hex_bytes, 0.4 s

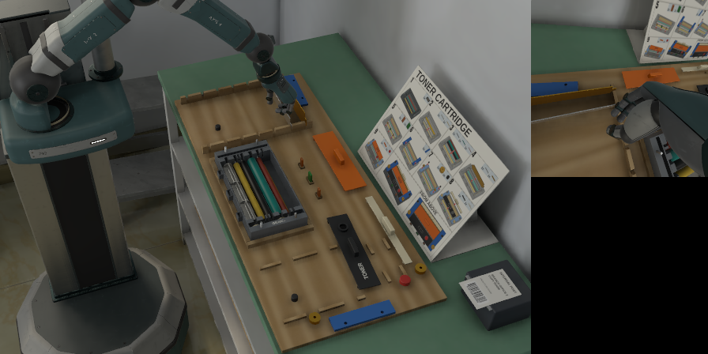R 25 1282 1569, -28 88 39, 83 42 -36, 16, tips 15 31 124, 24 62 125, 6 62 126. Base. Camera 1386, 0 71 71, 100 0 0

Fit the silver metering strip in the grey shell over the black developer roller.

A327418FB66F62628BD5C800800800800800800800800800800800800
